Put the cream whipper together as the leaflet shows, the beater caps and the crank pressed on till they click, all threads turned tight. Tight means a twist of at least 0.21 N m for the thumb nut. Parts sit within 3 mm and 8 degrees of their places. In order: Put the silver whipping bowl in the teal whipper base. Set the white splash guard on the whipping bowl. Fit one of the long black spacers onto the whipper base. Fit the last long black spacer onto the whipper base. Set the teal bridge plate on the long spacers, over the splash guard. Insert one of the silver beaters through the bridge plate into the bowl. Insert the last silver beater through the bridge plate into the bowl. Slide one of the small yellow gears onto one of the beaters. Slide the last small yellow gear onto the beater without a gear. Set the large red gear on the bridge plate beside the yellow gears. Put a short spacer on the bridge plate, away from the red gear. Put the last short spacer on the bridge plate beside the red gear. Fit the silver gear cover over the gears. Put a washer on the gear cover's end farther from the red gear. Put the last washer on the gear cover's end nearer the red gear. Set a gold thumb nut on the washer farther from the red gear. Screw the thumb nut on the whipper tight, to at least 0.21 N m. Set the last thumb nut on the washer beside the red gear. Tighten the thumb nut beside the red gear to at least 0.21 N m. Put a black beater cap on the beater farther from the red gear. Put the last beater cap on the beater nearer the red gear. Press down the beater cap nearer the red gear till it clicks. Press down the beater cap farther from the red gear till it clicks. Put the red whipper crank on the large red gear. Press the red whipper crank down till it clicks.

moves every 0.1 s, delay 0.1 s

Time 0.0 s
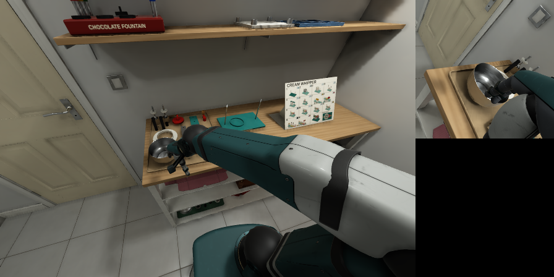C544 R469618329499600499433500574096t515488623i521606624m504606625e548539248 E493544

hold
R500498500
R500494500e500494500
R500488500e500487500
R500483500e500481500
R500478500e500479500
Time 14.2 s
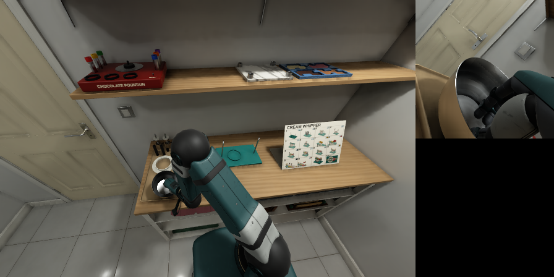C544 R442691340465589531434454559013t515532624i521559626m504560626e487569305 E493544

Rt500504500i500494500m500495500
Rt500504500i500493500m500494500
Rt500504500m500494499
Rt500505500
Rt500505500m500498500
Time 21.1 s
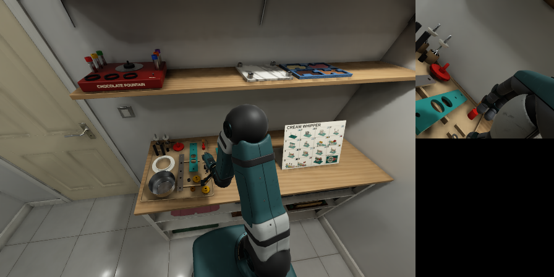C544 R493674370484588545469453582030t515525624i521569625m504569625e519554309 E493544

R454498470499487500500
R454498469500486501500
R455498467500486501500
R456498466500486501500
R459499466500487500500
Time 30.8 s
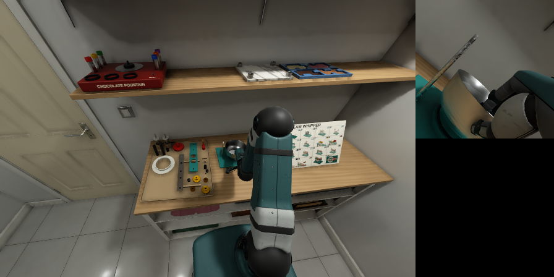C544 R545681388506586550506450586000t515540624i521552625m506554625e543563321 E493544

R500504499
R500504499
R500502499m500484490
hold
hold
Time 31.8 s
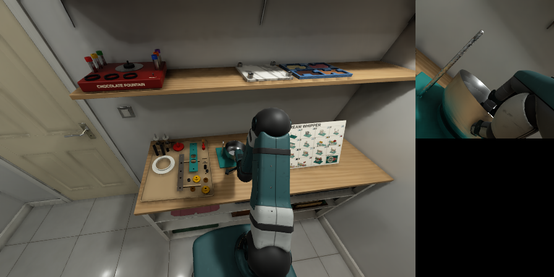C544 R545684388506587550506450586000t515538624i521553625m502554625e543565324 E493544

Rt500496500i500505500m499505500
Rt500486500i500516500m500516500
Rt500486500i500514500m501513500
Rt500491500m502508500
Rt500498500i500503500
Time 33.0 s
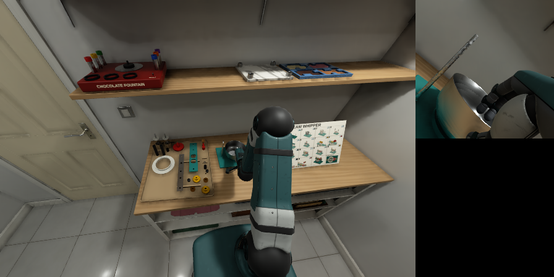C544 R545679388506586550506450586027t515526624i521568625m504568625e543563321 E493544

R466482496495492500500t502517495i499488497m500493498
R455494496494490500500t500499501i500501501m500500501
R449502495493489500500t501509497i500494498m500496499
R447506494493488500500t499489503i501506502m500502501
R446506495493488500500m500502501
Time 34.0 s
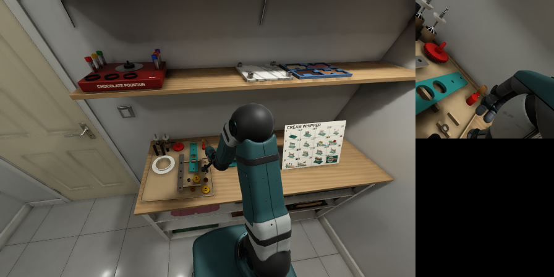C544 R496678383493596528471471591022t515529624i521565625m504565625e523554310 E493544

R444507496493489498500
R443507496493489498500
R444506496494490498500
R444506496494490498500
R444506496494490497500
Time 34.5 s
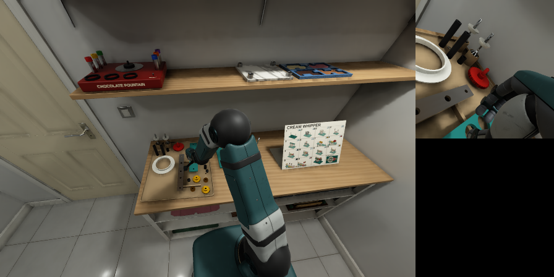C544 R468681381493599514452484586022t515529624i521565625m504565625e511558310 E493544

R444507496494491497500
R446507496494492497500
R451505497495493497500
R457504497496494497500
R464504497497495498500
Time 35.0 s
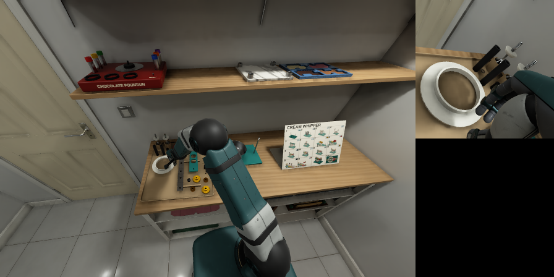C544 R441685379498600503439497579022t515529624i521565625m504565625e499566311 E493544

R471503497498496499500
R483502498
hold
R499500499500500500500
hold
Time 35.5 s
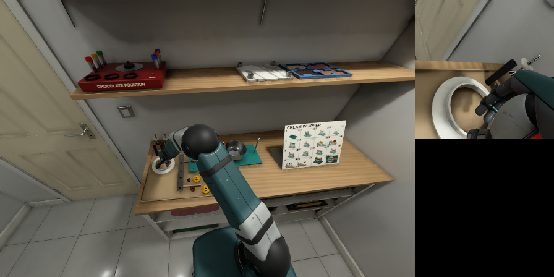C544 R431686378500600500435500576022t515529624i521565625m504565625e493570312 E493544

R500500500
R501501500
R501509499
R500517499
R499520499
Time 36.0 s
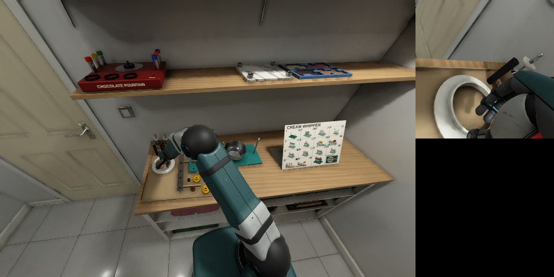C544 R431689378500600500435500576022t515529624i521565625m504565625e492571313 E493544

R500519499
R500516500
R500512500
R500507500
hold
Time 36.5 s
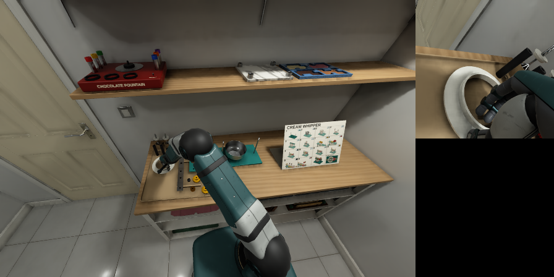C544 R431697378500600500435500576022t515528624i521565625m504565625e490577315 E493544

hold
Rt500504500i500496500m500495500
hold
Ri500495500m500495500
Rt500505500i500495500m500495500
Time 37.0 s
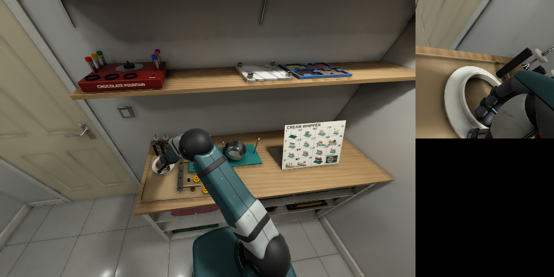C544 R430697378500600500435500576017t515530624i521562625m504561625e489577316 E493544

Ri500495500m500495500
Rt500505500i500495500m500495500
Rt500505500i500495500m500495500
Rt500506500i500495500m500494500
Rt500506500i500495500m500500499
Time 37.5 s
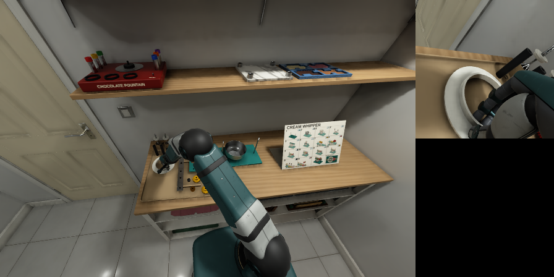C544 R430697378500600500435500576006t515534625i521555626m504555626e489577315 E493544

Rt500507499
Rt500507499i500499499
Rt501508497i499495498m500495499
Rt501514495i499490496m501492498
Rt502518492i498486494m501491497
hold
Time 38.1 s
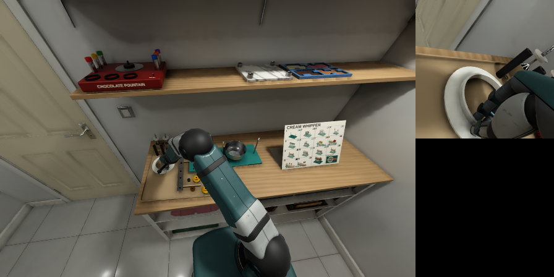C544 R430697378500600500435500576000t515539625i521552626m504554626e489577315 E493544

Rt502518493
Ri500488495
Rm500493497
R501502500500500500500
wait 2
R502489499
R503475499
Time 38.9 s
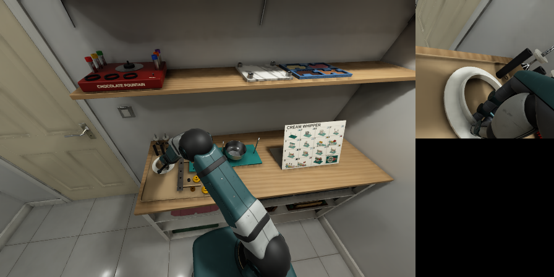C544 R430697378500600500435500576000t515539624i522551625m504553625e489577315 E493544

R506461498
R511454496500501500500
R520452493500502500500
R528454491500503500500
R536459488500504500500
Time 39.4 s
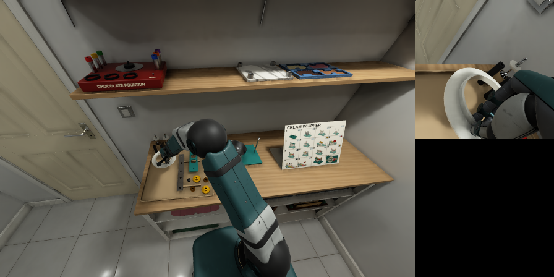C544 R437675375500600501436499577000t515539624i522551625m504553625e498563308 E493544

R542465485499505500500
R545468485499505499500
R546469485499505499500i498489495m500492496
R546470485500506500500
R547470485500507500500
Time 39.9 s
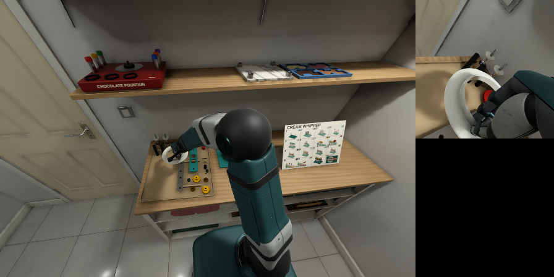C544 R459657368500600500444499583000t515539624i521551625m504552625e514547293 E493544

R548470486499507499500
R549470488499508499500
R550471491499509499500
R551472494499510499500
R552474499500512499500
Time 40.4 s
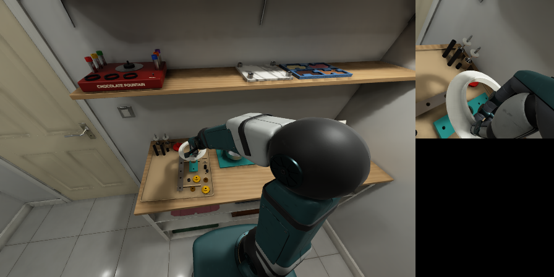C544 R484641361500600500457500590000t515539624i520552625m503552625e530538273 E493544

R553476504500513500500
R555479511500514499500
R555482517500514499500t501518493
R553487525500514499500
R552492532500514499500
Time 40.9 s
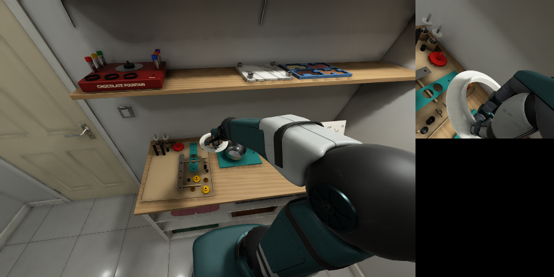C544 R510629365499600501480499598000t515539624i520552625m503552625e537537261 E493544

R549498536500512499500
R547504539500511499500
R544514538500510499500
R541524535500509500500
R536535531501507500500t500517493
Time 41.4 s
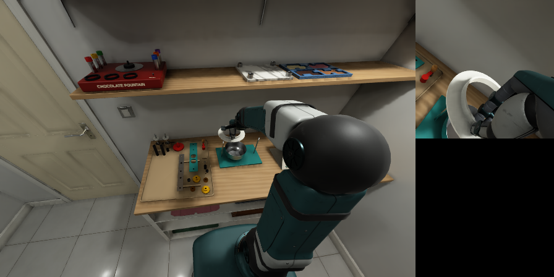C544 R533632384500600499500501600000t515539624i520552625m503552625e537538275 E493544

R529543525501506499500
R521548517501504499500
R515549512
R510544507501502500500
R506538504
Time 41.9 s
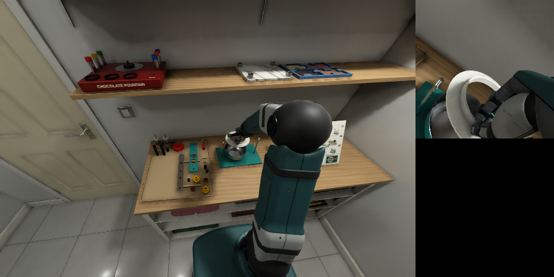C544 R544655394500600499508501600000t515539624i520552625m503552625e540545296 E493544

R504531502
R502524500
R501514500
hold
hold
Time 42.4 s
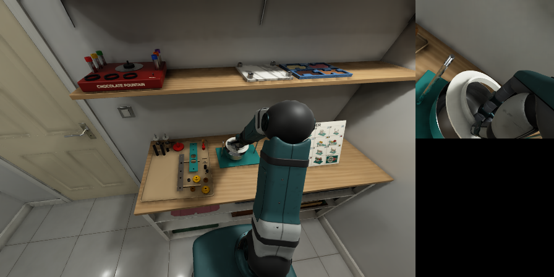C544 R545668395500600500509500600000t515539624i520552625m503552625e541550306 E493544

hold
R500501499500499499500
R500503499501498498500
R500505499501497498500
R500506499501497497500
R500505499500496497500t499517494m501492496
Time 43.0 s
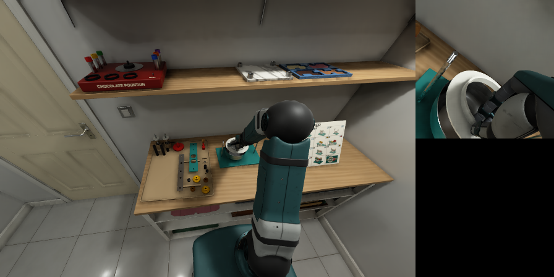C544 R545669394502600501506499600000t515539624i520552625m503552625e541551307 E493544

R500505499
R500505499
R500506500
R500506500
R500505500
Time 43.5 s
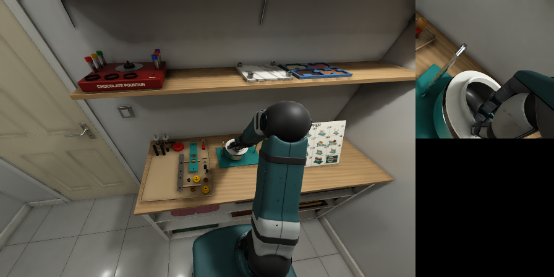C544 R545672394504600501503499600000t514539624i520552625m503552625e541552309 E493544

R500505500
R500505500
R500505500
R500504500
Ri500490496m501492495
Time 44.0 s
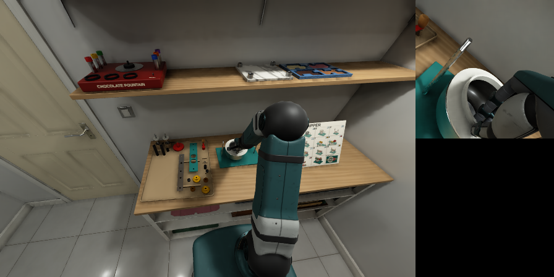C544 R545675394504600501503499600000t514538624i520551625m503551625e541553310 E493544

hold
hold
R500500500
hold
hold
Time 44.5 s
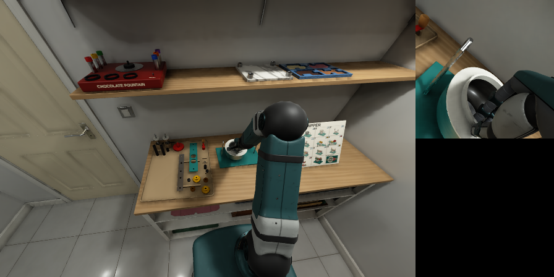C544 R545675394504600501503499600000t514538625i521551625m503551625e541553311 E493544

hold
Rt500512496i500494498m501495497
Rt500503499i500499499m500499499
Rt500498500i500501500m500501500
Rt500496500i500503500m500503500
Rt500494500i500508500m500508500
Rt500490500i500512500m500513500
Rt501494499i500510500m501509500
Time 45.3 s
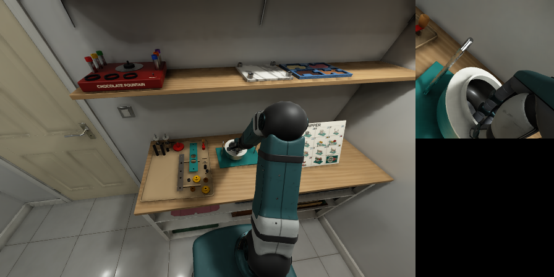C544 R545675394504600501503499600006t514534625i521555625m502555625e541553311 E493544

Ri500505500
Rt501501500
hold
R500498500m501500500
R500491500
R500484500
